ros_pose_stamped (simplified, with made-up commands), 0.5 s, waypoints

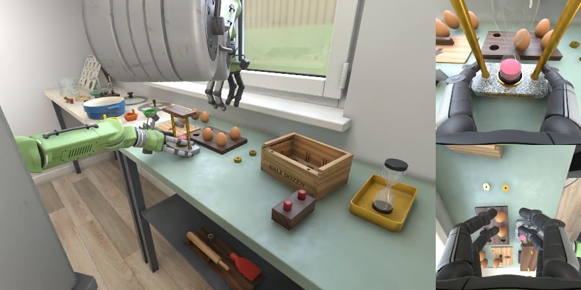R 506 -151 194, 1 0 -100, -84 54 0, 37, tips 19 -26 147, 18 26 146, -18 26 146, -18 -26 146. L 532 39 30, 77 -48 -42, -52 -85 0, 102, tips 18 63 149, 18 -55 151, -18 -73 146, -18 79 144. Base. Camera -190 -322 390, 87 25 -43, 26 -96 -4
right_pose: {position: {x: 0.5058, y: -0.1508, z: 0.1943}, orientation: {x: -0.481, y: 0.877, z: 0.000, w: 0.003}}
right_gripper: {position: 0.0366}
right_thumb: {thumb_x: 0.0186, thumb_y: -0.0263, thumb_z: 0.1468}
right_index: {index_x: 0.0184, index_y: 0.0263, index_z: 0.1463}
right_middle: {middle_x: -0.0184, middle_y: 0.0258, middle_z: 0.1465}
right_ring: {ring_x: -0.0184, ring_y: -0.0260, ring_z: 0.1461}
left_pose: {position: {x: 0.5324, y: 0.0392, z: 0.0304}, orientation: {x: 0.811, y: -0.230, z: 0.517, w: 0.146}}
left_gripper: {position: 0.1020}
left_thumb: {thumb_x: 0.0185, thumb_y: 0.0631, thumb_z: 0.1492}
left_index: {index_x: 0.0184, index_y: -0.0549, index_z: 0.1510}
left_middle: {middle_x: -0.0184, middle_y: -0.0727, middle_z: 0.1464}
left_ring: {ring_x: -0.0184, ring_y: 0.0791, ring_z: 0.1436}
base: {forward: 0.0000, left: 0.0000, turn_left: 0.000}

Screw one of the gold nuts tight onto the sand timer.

right_pose: {position: {x: 0.5020, y: -0.1747, z: 0.0953}, orientation: {x: -0.485, y: 0.874, z: 0.001, w: 0.000}}
right_gripper: {position: 0.0379}
right_thumb: {thumb_x: 0.0186, thumb_y: -0.0268, thumb_z: 0.1469}
right_index: {index_x: 0.0184, index_y: 0.0273, index_z: 0.1464}
right_middle: {middle_x: -0.0184, middle_y: 0.0265, middle_z: 0.1466}
right_ring: {ring_x: -0.0184, ring_y: -0.0270, ring_z: 0.1462}
left_pose: {position: {x: 0.5325, y: 0.0389, z: 0.0306}, orientation: {x: 0.811, y: -0.229, z: 0.518, w: 0.147}}
left_gripper: {position: 0.0868}
left_thumb: {thumb_x: 0.0185, thumb_y: 0.0584, thumb_z: 0.1501}
left_index: {index_x: 0.0184, index_y: -0.0367, index_z: 0.1520}
left_middle: {middle_x: -0.0184, middle_y: -0.0485, middle_z: 0.1525}
left_ring: {ring_x: -0.0184, ring_y: 0.0443, ring_z: 0.1524}
base: {forward: 0.0000, left: 0.0001, turn_left: 0.000}
